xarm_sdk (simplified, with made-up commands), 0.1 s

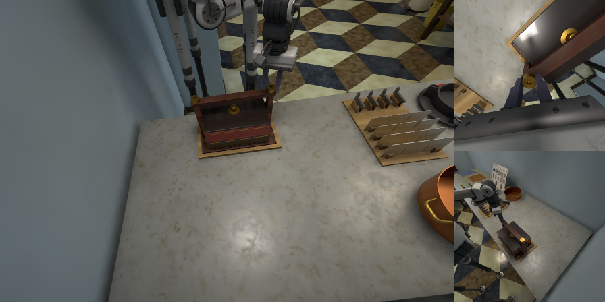R 474 194 199, 0 0 -100, -34 -94 0, 27. Base. Camera 998 95 623, -56 -8 -83, 0 100 -9
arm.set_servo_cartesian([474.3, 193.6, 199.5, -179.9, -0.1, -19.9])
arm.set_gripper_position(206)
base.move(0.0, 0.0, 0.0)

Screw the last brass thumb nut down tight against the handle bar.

arm.set_servo_cartesian([474.2, 193.7, 199.7, -179.9, -0.1, -49.9])
arm.set_gripper_position(2)
